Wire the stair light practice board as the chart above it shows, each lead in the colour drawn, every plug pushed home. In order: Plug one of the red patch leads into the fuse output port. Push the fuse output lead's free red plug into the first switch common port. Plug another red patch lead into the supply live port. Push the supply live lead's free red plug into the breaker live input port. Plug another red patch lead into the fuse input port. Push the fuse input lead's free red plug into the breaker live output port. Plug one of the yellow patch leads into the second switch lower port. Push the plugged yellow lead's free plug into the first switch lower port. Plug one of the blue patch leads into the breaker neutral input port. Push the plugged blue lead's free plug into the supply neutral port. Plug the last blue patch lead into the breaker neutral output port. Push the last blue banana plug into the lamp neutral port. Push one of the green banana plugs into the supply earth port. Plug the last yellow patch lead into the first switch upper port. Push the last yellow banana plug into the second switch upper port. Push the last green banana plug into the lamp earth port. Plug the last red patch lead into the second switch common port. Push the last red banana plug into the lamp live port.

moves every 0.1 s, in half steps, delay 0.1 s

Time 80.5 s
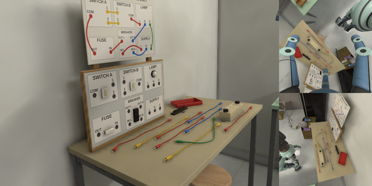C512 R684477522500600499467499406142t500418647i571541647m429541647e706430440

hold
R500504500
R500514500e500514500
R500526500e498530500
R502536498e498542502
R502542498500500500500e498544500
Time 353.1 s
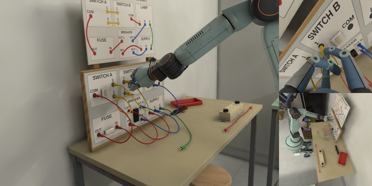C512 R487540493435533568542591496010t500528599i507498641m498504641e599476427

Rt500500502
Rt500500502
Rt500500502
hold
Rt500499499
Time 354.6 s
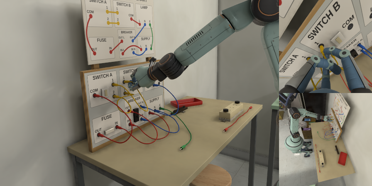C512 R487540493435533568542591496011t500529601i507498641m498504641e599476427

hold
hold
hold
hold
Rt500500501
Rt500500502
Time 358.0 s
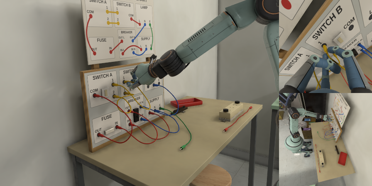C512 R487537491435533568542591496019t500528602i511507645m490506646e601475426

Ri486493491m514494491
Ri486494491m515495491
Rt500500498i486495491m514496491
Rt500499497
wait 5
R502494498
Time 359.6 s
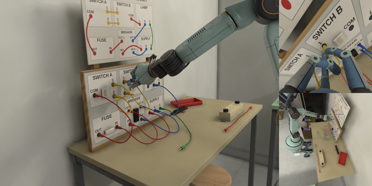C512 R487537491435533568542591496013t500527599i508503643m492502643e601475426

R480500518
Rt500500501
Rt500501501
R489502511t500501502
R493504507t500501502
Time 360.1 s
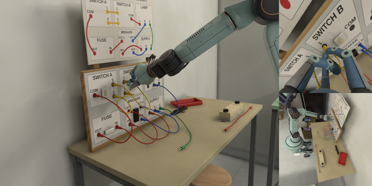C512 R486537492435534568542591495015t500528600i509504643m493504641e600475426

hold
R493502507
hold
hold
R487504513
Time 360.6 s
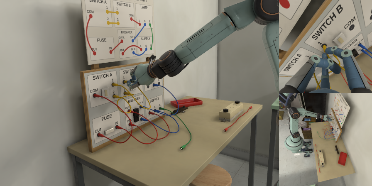C512 R486537492435533568542591496015t500529602i509503642m493503642e600475426

R482506516
R482504516
hold
hold
hold
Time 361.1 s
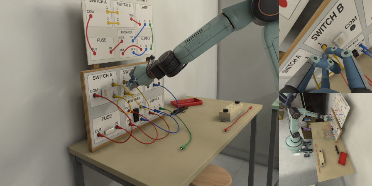C512 R485538493435533568542591495015t500529602i509503642m492504642e599476427

hold
Rt500499498
R491502509
R495502506t500499498
R498502502
R498500502
R498500502
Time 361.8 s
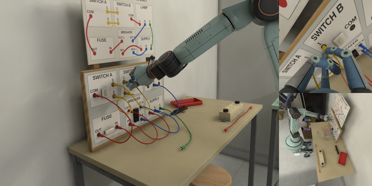C512 R486538493435533568542591496014t500528600i509502642m492503642e599475427

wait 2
Rt500501502i507504499m493504499
hold
Rt500500499
Ri509506502m491506502
Ri503504504m496503504
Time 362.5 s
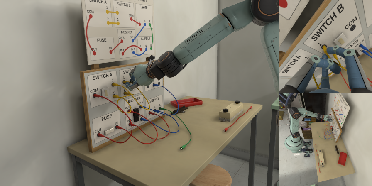C512 R485538493435533568542591496022t500528601i514505641m487506641e599475427

Ri499502503m500501503
Ri496500502m503499502
Rt500500501i497499502m502500502
Rt500500502i499500502
hold
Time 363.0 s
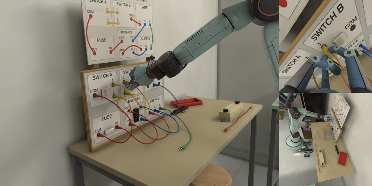C512 R485538493435533568542591496026t500528599i515509645m485508645e599475427

Rt500501502
hold
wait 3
R500502502
hold
hold
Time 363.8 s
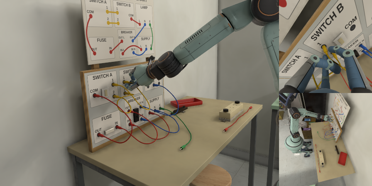C512 R485538493435533568542591496027t500529602i515509647m484509646e599476427

hold
R505484492500496502500
R512466483502492502500
R531454469507484495500
R549458459507474487500
R571488455509466475500
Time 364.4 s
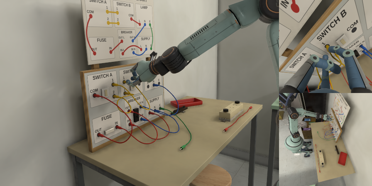C512 R488532489431532565543590501027t500529602i515509647m484509646e606474424

R581522458509464467500
R570534467507468469500
R551532477505476474500
R540530482504478478500
R544536482504476476500
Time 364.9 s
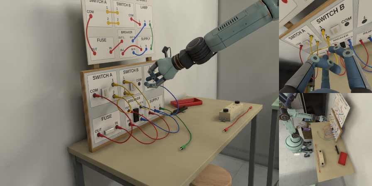C512 R506535479424546546560577522027t500529602i515509647m484509646e625471414

R560548480505468470500
R569558477504462464500
R571564477502458464500
R568570481498456466500
R566576485491456467500
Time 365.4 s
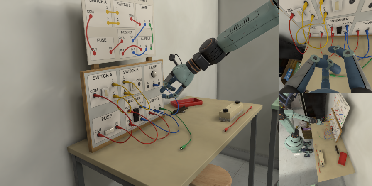C512 R523549472428565525568557546027t500529602i515509647m484509646e628472406

R563580490485456470500
R561588496476456475500
R554590502468460481500
R552596503459462486500
R544594505457468491500
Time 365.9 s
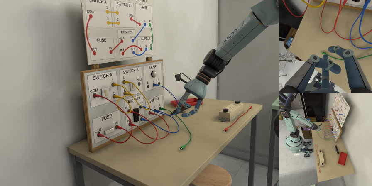C512 R540571468443581485557552564027t500529602i515509647m484509646e612472415

R532582503460476496500
R520570502468482497500
R508550503480490498500
R502534500488494499500
R500516500494498499500
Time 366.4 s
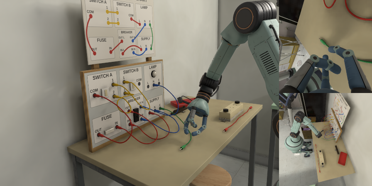C512 R548592468453572449547569555027t500529602i515509647m484509646e597481445

R500504500
hold
hold
hold
R487506487
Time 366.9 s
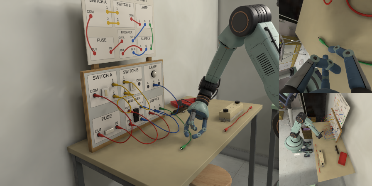C512 R548594468454571446546571553027t500529602i515509647m484509646e596483448

R475512473
R469514469500498500500
R473516471
R482520480
R493524491
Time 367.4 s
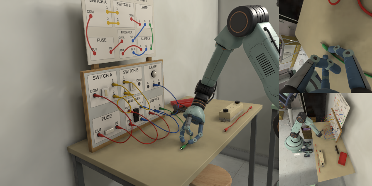C512 R542597461454571446546571554027t500529602i515509647m484509646e594483447

R498524498
R500522500
R500514500i500503501m500503502
Ri501508502m501508503
Ri501514503m503512503
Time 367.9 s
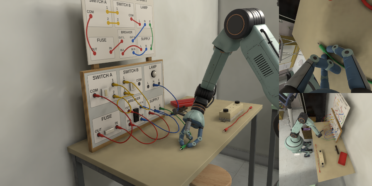C512 R542601461454571446546571554023t500529602i515503645m485503645e592485450

Ri503516504m501514503
Ri489506500m512505499
Ri483498491m517497491
Rt500499498
Ri491501495m508499495
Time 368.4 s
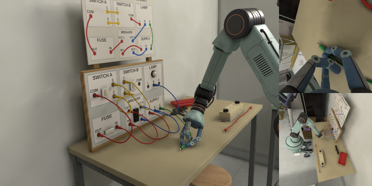C512 R541601461454571446546571554014t500529602i509503643m493503643e592485450

Ri493504498m507502497
Ri494505499m508502497
Ri495505500
Ri496504500m508501497
Rt500500501i497504500
Rt500501502
Ri498505501m507501497
Ri499505501
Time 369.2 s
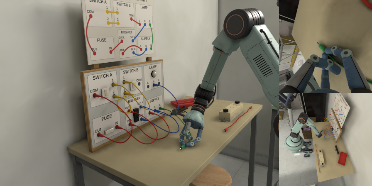C512 R542602460454571446546571554014t500528601i510502643m493502642e592485450

Rt500499498m506501497
Ri489499497m510497496
Ri485498493m514496491
hold
Ri487500493
Rm513499493
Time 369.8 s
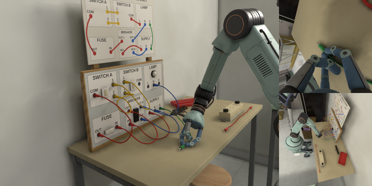C512 R541602461454571446546571554012t500527600i509501643m494500642e591485450

Rt500501501i487501494
hold
Rt500501502
hold
hold
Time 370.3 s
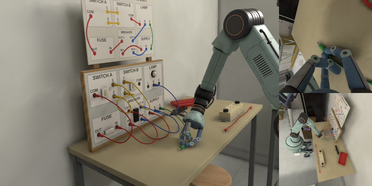C512 R541602461454571446546571554013t500528601i509501642m494500641e591485450

hold
R500482498504502500500
R502458502510506501500
R508436519514518501500
R514424540514532499500
R518418558513546495500
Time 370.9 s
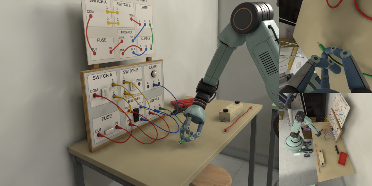C512 R542594462450574454549568555013t500529602i509502643m494500642e597480442

R521418569511554495500
R523424573506556497500
R521428573502558498500
R521434571500558500500
R521436571498556502500
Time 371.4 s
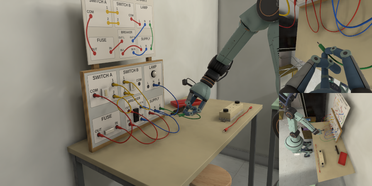C512 R547572482439578488573562529013t500529602i509502643m494500642e607473422

R519438572495556506500
R516436576495558510500
R514438578493558511500
R511440584491556513500
R502444593490552517500
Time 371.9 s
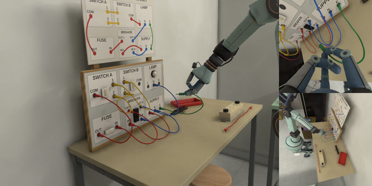C512 R552555503436575519573566484013t500529602i509502643m494500642e609472414

R487454601488550519500
R465480603482542520500
R444506593478530518500
R440522574480522514500
R446526553487514511500
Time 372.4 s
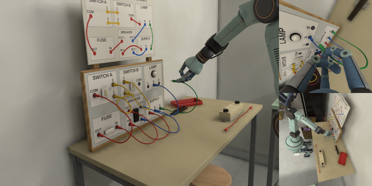C512 R545546530436570534549570448013t500529602i509502643m494501642e605475429

R463520530493506507500
R476514518
R489508507
R498502502
hold
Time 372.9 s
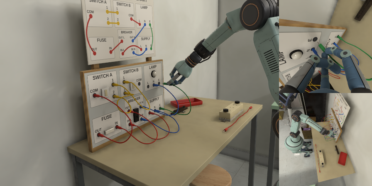C512 R536551539435569533541568440013t500529602i509502643m494501642e601478440

hold
hold
R495502506498494500500
R491502511498490498500
R491502511
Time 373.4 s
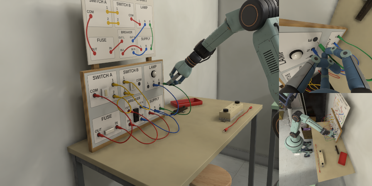C512 R536551539434569531543568441013t500529602i509502643m494501642e601479441

R489498507500498500500
R491498507
R493500507
R491500507
R491500507
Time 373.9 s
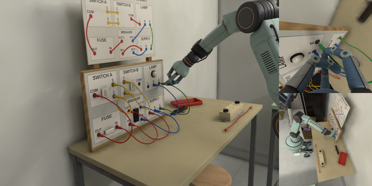C512 R533551541434569530545567441013t500529602i509502643m494501642e600480444

hold
R498500502
hold
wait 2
R493500505
R489500509
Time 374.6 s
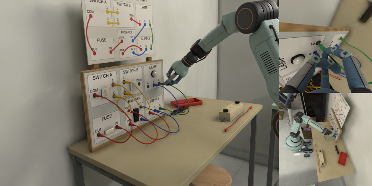C512 R532551542434569530545567441013t500529602i509503643m494501642e599481445

R487500511
R487498511
R487496513
R486498515
R484500516
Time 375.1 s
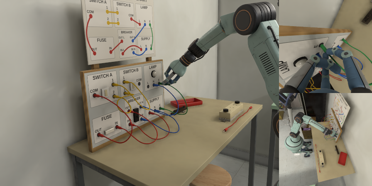C512 R530550544434569529545567441015t500529602i508506644m494504642e598482447

R484498514
R486500515t500499498
R489504511
R496508502t500499498
R503512494
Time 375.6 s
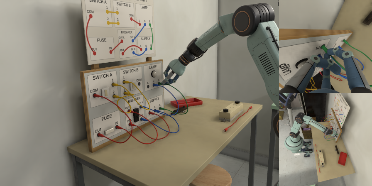C512 R529550545434570529545567441018t500528600i509509644m493508643e598483448

R503510494
hold
hold
Rt500501502
Ri504503499m495503500
Ri507504500m493504500
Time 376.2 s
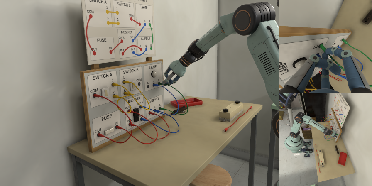C512 R530551544434569530545568441014t500528600i509504643m494503642e598482447

Rt500500498i507504499m493504499
Rt500499498i507504499m493504499
Ri504503502m494504503
Ri501501503m498502504
Ri497499502m501500502
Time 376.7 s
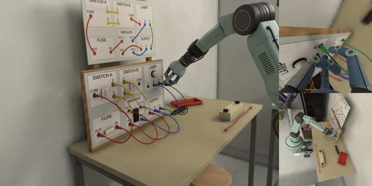C512 R530551544434569530545568441026t500528600i517509642m485507642e598482447

Ri497499502m501500502
Rt500501501m501500502
Rt500501502i500500502
Rt500501502
Rt500500502
hold
R502496500
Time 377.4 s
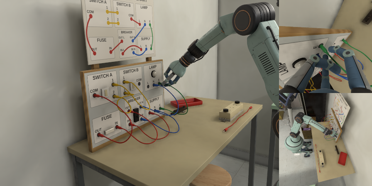C512 R530551544434569530545568441026t500528602i515509647m485508647e598482447

R508482497504498500500
R517466492508496497500
R535454475517486492500
R554456461524476484500
R575484456523470476500
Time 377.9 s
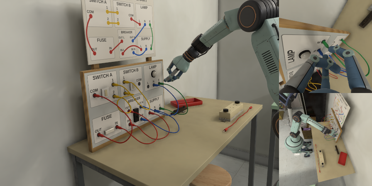C512 R536543541435569531552571452026t500528603i515509647m485508647e600479442

R587520455517464472500
R589540459515458469500
R584550462511454469500
R580554464509450471500
R576554466507448473500
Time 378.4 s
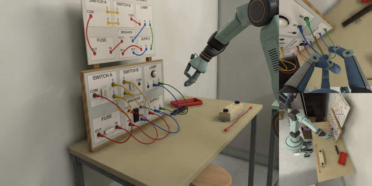C512 R559551529444580520580559488026t500528603i515509647m485508647e605476434

R572556463504448476500
R570558463500446482500
R570560461497446486500
R572560461495444489500
R573562459490446495500
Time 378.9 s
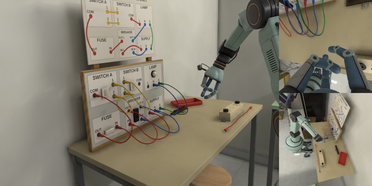C512 R579566518453588497583545532026t500528603i515509647m485508647e606477439

R577568458486446499500
R577572458483450504500
R575576457479456508500
R562574466479464510500
R542568478481474512500
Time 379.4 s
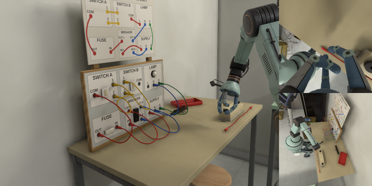C512 R599585506458583464560555558026t500528603i515509647m485508647e610483455

R521554488485484509500
R509540495490490503500
R500520500
hold
R500502500500500500500
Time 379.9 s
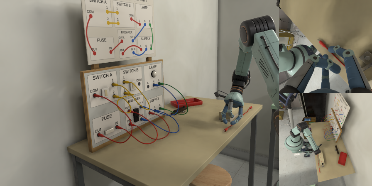C512 R603595504459577451550564558026t500528603i515509647m485508647e614492469

hold
R500500500
hold
hold
hold
R493502491
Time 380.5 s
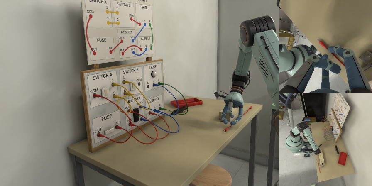C512 R604595503459577451550564558026t500528603i515509647m485508647e614492469

R488506485500502500500
R484506480
R484508482
R489516489
R497524494
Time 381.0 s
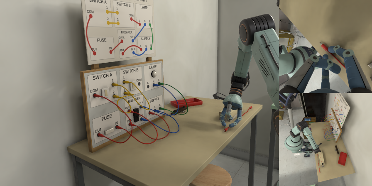C512 R600597499458577451550564558026t500528603i515509647m485508647e612491467

R498524498
R500520500
Ri500503501m499504501
R498510498i501509503m498509503
Ri502514504m497515504
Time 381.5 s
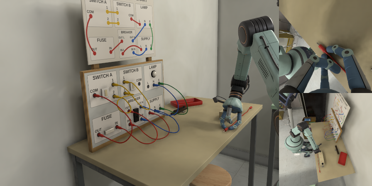C512 R600601499458577451550564558022t500528603i514503645m486503645e612492469

Ri503516505m495517505
Rt500500498i489506500m510506501
Rt500500497i484496491m517497491
Ri484496491
R498508500t500500499i491499494m509500494
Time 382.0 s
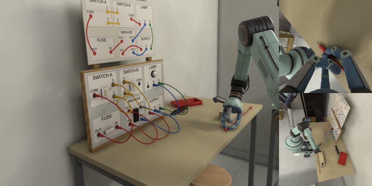C512 R600601499458577451550564558014t500528600i508503643m492503643e612492469

Rt500500501i492502497m507503498
Ri492502497m507504498
Rt500500502i492501497m506504499
Rt500500502
hold
hold
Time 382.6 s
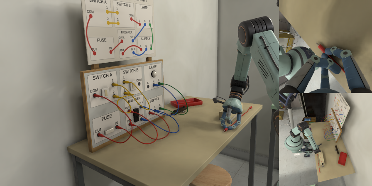C512 R600602499458577451550564558014t500528603i508502642m492502642e612492469

hold
Rt500499497i489496495m512496495
Ri486496492m514496492
Rt500500499
Rm513498492
Ri487499493m513499493
Rt500500501
Rt500500502
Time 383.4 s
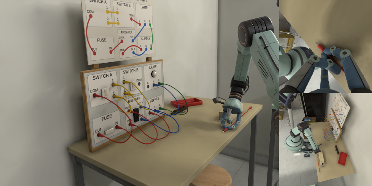C512 R600602499458577451550564558013t500528601i508500642m492500642e612492469

hold
hold
hold
R496482498506504501500
R489462491512506499500
R468454475518508500500
